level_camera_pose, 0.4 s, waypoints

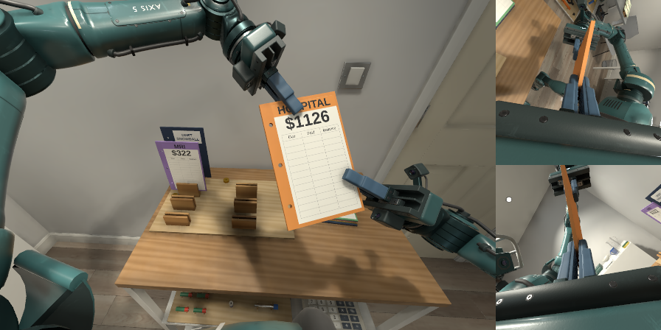R 176 214 249, -88 -41 23, -11 66 75, 4. L 79 117 319, 63 63 -46, 11 -65 -75, 4. Base. Head 17 37. Camera 1338, 0 60 80, 100 0 0
R544553312412459523489566575004 L520529330563563454511435425004 B500500500 E500500

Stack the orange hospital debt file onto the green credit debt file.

R544553312411460523490566575000 L520529330563563455511435425018 E499499
